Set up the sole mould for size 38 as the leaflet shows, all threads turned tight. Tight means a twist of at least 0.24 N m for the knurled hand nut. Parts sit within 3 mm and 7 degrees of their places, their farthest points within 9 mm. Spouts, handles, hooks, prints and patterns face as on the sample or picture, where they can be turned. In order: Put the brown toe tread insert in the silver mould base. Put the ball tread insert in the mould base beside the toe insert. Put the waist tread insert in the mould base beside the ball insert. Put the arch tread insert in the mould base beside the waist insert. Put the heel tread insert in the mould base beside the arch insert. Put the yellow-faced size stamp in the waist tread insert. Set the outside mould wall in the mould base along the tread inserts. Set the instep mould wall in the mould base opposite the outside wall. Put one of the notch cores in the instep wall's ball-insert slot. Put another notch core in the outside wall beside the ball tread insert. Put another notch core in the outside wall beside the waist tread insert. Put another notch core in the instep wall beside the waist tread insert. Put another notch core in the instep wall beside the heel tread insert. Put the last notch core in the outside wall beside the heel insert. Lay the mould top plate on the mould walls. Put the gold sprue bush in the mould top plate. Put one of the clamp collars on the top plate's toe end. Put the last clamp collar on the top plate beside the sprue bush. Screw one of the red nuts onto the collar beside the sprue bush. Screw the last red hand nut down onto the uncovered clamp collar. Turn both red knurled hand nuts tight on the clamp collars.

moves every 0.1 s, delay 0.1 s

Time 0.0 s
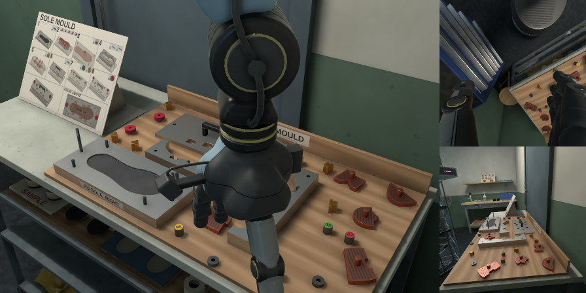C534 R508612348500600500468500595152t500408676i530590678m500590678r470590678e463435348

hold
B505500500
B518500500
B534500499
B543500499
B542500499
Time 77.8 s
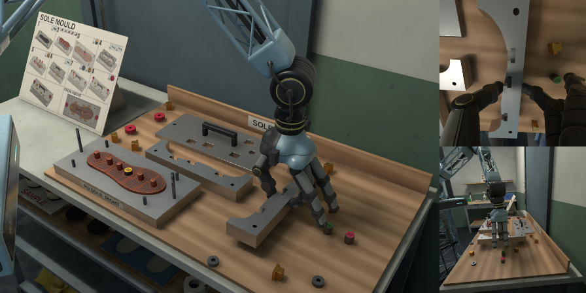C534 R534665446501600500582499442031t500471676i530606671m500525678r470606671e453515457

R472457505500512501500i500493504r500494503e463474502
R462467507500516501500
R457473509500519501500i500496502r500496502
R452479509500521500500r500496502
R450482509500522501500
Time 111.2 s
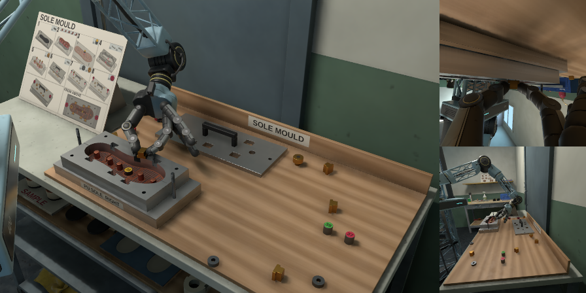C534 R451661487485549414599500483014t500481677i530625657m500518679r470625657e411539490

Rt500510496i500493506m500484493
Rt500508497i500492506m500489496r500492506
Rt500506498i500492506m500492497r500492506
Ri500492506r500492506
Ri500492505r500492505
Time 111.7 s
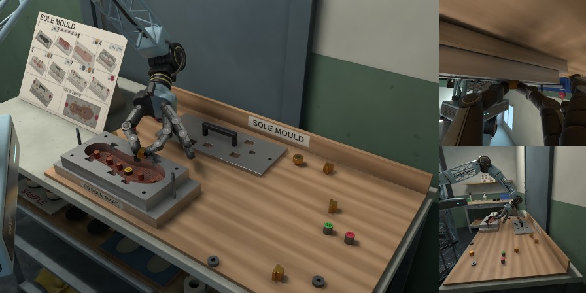C534 R451661487485549414599500483012t500481676i530614665m500516678r470614665e411539490

R500500500i500492505r500492505
R500501501i500492505r500492505
Ri500492505r500492505
Ri500492504m500491496r500492504
Rt500508497m500489496
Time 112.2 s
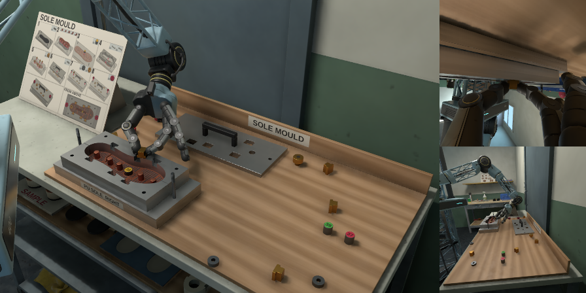C534 R451661487485549414599500483012t500481676i530603672m500517678r470603673e411539490

Rt500509496i500496502m500487494r500496502
R502497501t500511495i500497501m500484493r500497501
R504491504t500512495i500497501m500482492r500497501
R510486503503500499500t500510496m500484494
R518485500509500497500t500506498i500498501m500490497r500499501
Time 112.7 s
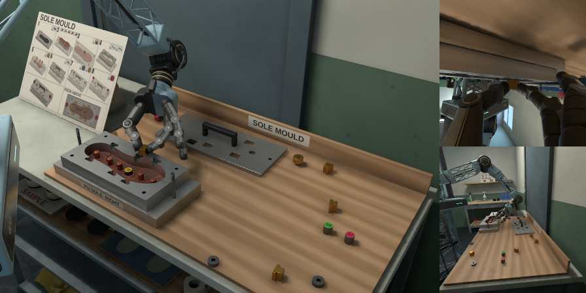C534 R452659488485549414599500483011t500482675i530595676m500516678r470595676e411538490

R526487495516500496500i500499500m500491497
R532491491520500495500t500507498m500489496
R535494488523501494500t500508497i500501500m500486495
R536496487524501494500t500510496m500484493
R535497486525500494500t500511495m500483492
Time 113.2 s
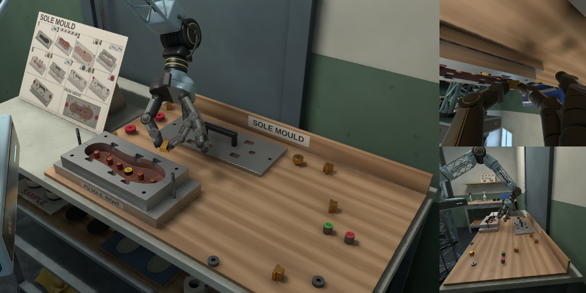C534 R467655485489574434598498482011t500482676i530595676m500516678r470594677e415521480

R535498486524500493500t500513495m500481492r500500499
R535498486524500493500
R534500485524500493500t500512495
R533502483524500493500r500501500
R532503483524501493500e524473459
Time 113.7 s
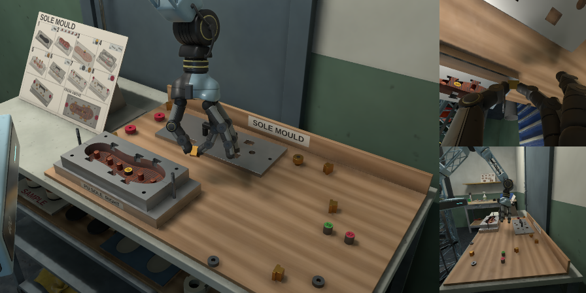C534 R484655479498594466598495480010t500482675i530595676m500516678r470594676e424501461

R529503484522501493500e524478462
R523503487517500494500
R517504489514500495500
R515504491512500496500
R514504491511500497500
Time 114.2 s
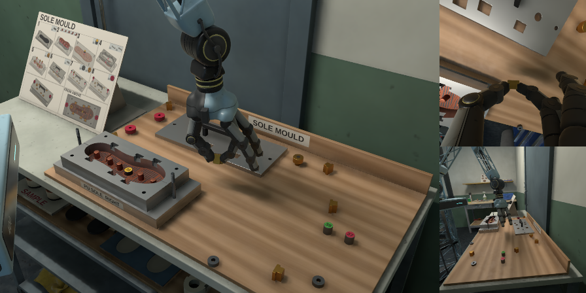C534 R498658472509600501597491478010t500482675i530595676m500516678r470595676e436491443

R512503493509500498500
R510503494508500498500
R509503494508500498500
R509503493508501498500
R509503493508501498500
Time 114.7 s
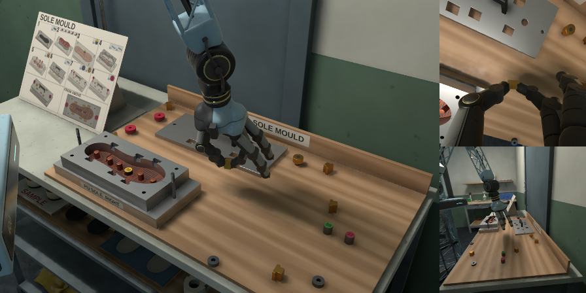C534 R504659469513598516597491476010t500482675i530595676m500516678r470595676e449489429

R509503494507500498500
R509503494507500498500
R508504494507500498500
R509505494507500498500
R509504495507500498500
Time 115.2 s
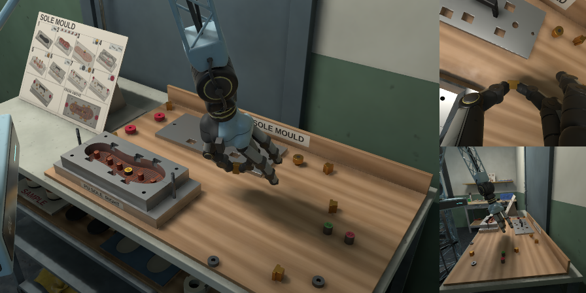C534 R509661466517595527596490474010t500482675i530595676m500516678r470595676e462490412

R509505495508500498500
R508505494508500498500
R510508493508500498500
R511514493509500498500e534527453
R511519493509500498500
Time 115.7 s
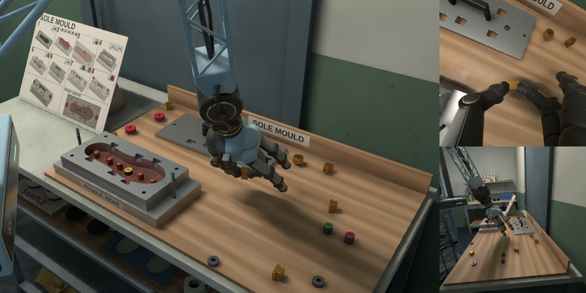C534 R513664464521590537596489473010t500482675i530595676m500516678r470595676e476497392

R507520495507500498500
R503517498
R500511500
hold
hold
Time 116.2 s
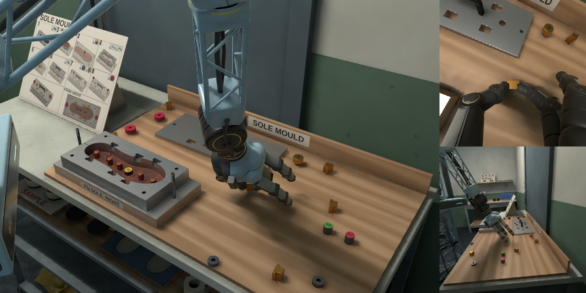C534 R517672462523586545595489472010t500482675i530595676m500516678r470595676e488509379

hold
R499502501
R500505500
R500507500
R500506500
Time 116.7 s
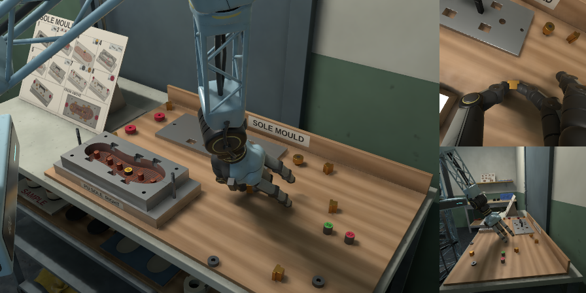C534 R517674462523586545595489472010t500482675i530595676m500516678r470595676e489510379

R499504500
R500503500
hold
hold
hold
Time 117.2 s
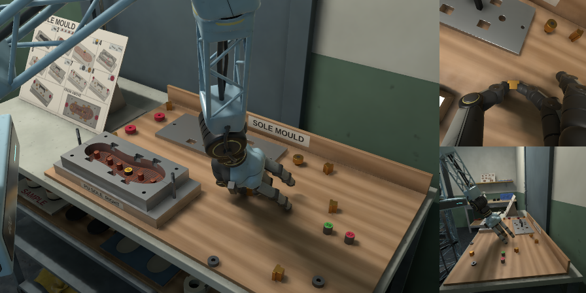C534 R517676462523586545595489472010t500482675i530595676m500516678r470595676e491512380

R500501500
R500502500
R500502500
hold
R500502500
hold
Rt500509497m500485494
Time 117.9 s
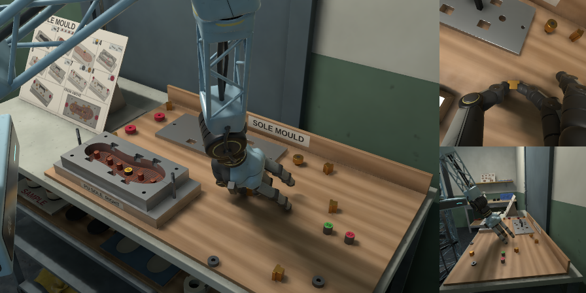C534 R517676462523586545595489472010t500483675i530595676m500516678r470595676e491513379

Rt500503499m500495498
R500501500t500499500m500501500
hold
Rt500498500
Rm500500499
R500500500t500496500m500502499
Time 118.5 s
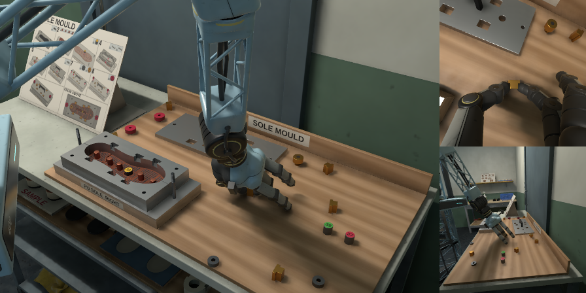C534 R517676462523586545595489472014t500482675i530595676m500519678r470595676e491513379

R499494500t500491501i500510495m500506500r500510495
R499487500500499500500t500485501i500517491m500510500r500518490
R500483500498493501500t500488501i500520488r500519489
R502485500495485502500t500493500i500516489m500505500r500516489
R503490501492477502500t500498500i500512490r500513490
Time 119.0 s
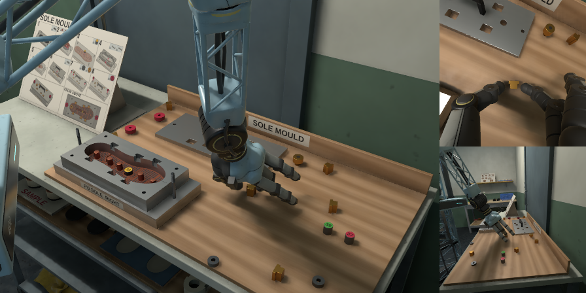C534 R516672462521587545596489476034t500470676i530610668m500528678r470611668e488509379

R503495502491472502500i500509493
R503496503490471502500i500506495r500506495
R503497502490471501500
R502497503489470500500
R501497503489470499500
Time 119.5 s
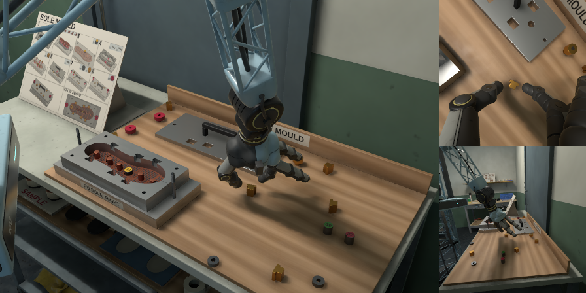C534 R517668463500593536597492523038t500468676i530624657m500529678r470624657e485506385

R502497503490470497500
R501497503491471496500
R501497503491471495500
R500497504491471494500e495499522
R500497503491470493500
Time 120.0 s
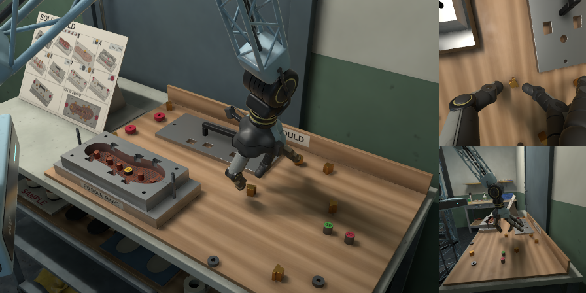C534 R518667464491598516571495570038t500468676i530624657m500529678r470625657e484506395

R500497502492471493500
R500497502494474493500
R499498502496478493500
R500498501498487496500
R500499501499495498500
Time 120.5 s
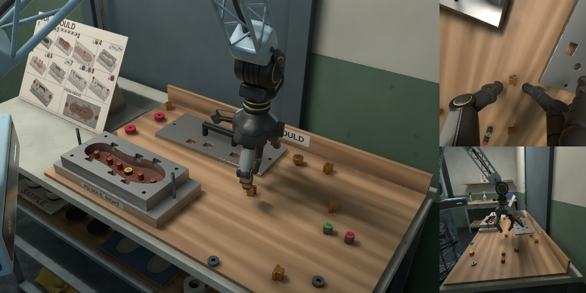C534 R518666465498600502533499594038t500468676i530624657m500529678r470625657e481505404

hold
hold
hold
hold
R500507499500501500500t500503500m500497500
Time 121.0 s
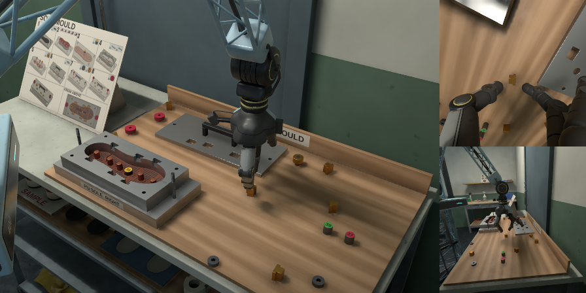C534 R518666465500600500525499597038t500468676i530624657m500529678r470625657e480504405

R500513499t500505500m500495500
R501518500500501501500
R501518500t500505500m500495500
R501514500500501500500t500505500m500495500
R500509500m500495500
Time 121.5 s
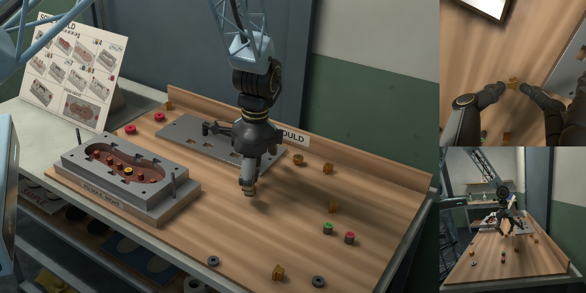C534 R518673465499600500526500596027t500474676i530624657m500524678r470625657e483508407

Rt500504500m500495500
Rt500504500m500495500
Rt500504500m500495500
Rt500504500m500495500
Rt500503499m500494498
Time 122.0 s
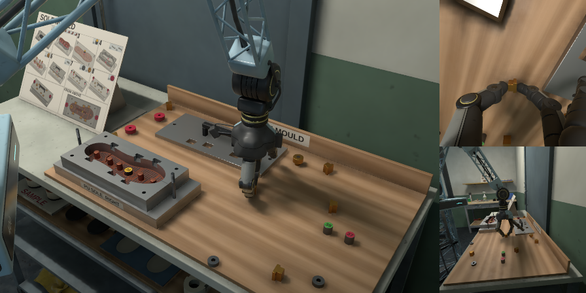C534 R518674465500600500527500596016t500479676i530624657m500517678r470625657e483510409

Rt500512495i500495504m500481491r500496503
Rt500520491i500493506m500469484r500493506
Rt500522490i500492506m500467482r500493506
Rt500522490i500492506m500466482r500492506
Ri500492506r500492506
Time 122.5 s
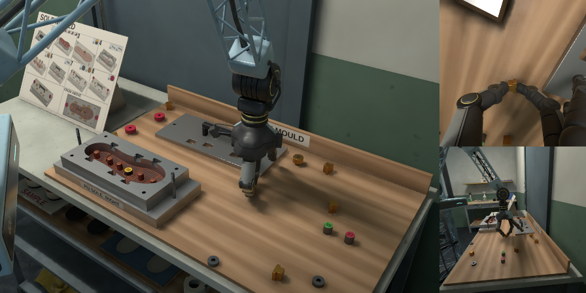C534 R518674465500600500527500596012t500481675i530617663m500515677r470618663e483510409

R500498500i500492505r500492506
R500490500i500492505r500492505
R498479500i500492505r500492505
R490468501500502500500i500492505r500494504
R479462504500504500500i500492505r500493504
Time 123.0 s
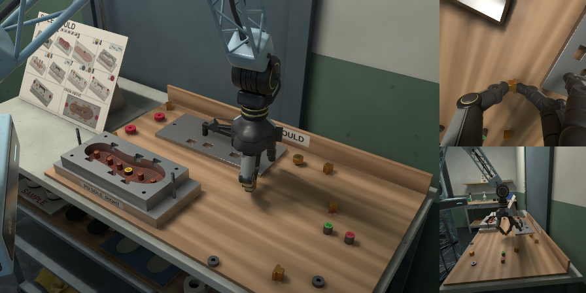C534 R517669465500600500527500596011t500481675i530605671m500515677r470606671e481507407

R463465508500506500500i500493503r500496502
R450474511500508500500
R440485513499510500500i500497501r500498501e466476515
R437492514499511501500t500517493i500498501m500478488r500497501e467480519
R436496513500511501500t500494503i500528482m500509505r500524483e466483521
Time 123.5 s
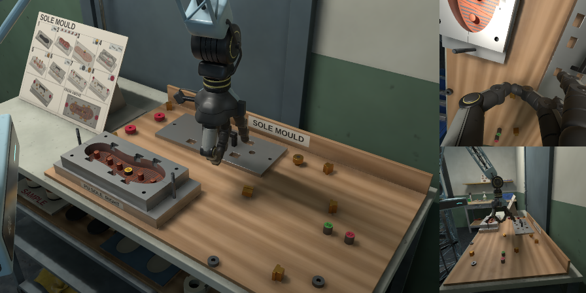C534 R495655470501600500540499592000t500487673i530596675m500504673r470600674e465492410

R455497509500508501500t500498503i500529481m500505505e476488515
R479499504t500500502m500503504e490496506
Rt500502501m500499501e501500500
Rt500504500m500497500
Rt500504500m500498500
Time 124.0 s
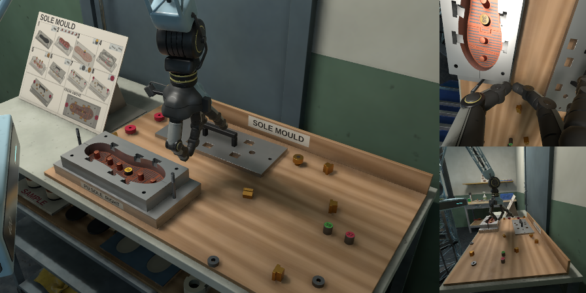C534 R480654473500600500548500587000t500486675i530624658m500509678r470624658e455487416

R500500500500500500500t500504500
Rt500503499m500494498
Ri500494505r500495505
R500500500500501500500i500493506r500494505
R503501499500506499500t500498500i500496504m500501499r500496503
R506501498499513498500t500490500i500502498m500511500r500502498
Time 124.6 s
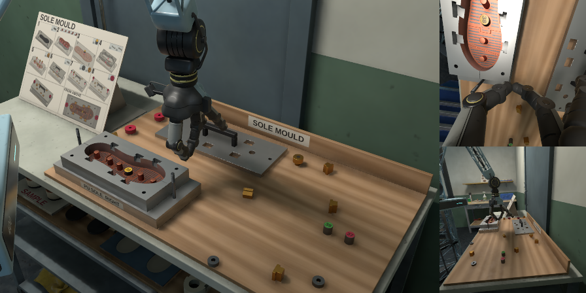C534 R480654473500600500549500587000t500488676i530620661m500507678r470621661e456487416

R509502497498522498500t500485500i500505496m500518500r500506495
R512503496497530497500t500486500i500504496m500517500
R515504495496535497500
R516504496495537497500i500504496
R517504496495538497500i500505496
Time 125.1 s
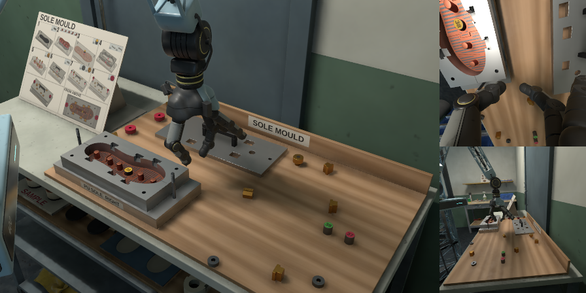C534 R485656471503600496580500560029t500473676i530621660m500525678r470625657e452488423

R517505495495538497500
R517505495495538498500i500503497
R517504495494538499500
R518504495494538500500
R518505495495537501500e512515510
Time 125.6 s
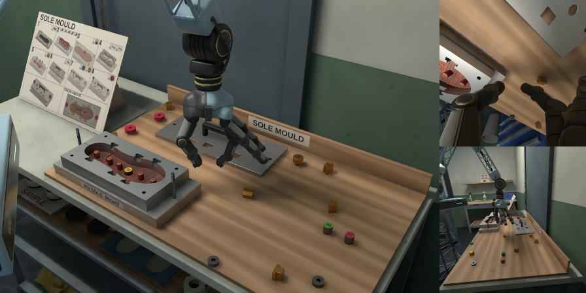C534 R494658469499599485600500495032t500471676i530625657m500527678r470625657e450492433

R518505495495537502500e516516507
R519504494495538502500e516516506
R518504495496538503500
R518505494496537503500
R518505494497537504500
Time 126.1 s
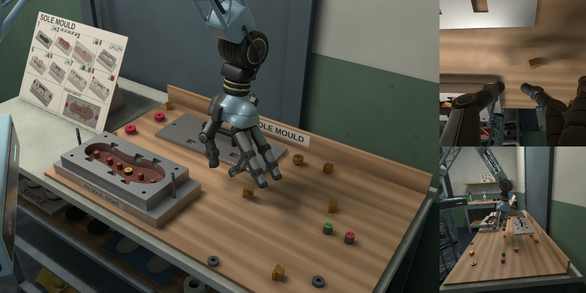C534 R502660466484597482574500433032t500471676i530625656m500527678r470625657e457500437

R518505494497537504500
R518506493498538505500
R518507493499538505500
R517508493500537505500
R516509494501535505500
